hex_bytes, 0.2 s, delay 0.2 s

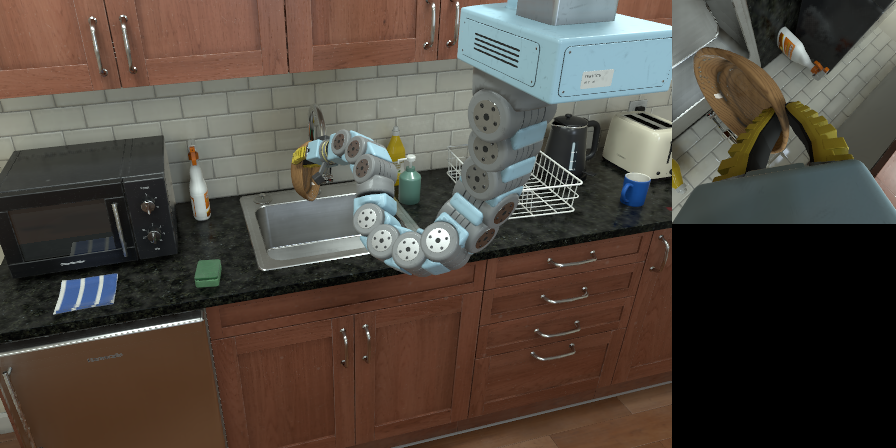R -120 633 1529, -66 42 62, -74 -51 -44, 4. Base. Camera 922, -1 48 88, 100 2 0

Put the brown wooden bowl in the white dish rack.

86E7F07D47E28E3676FF4800800800
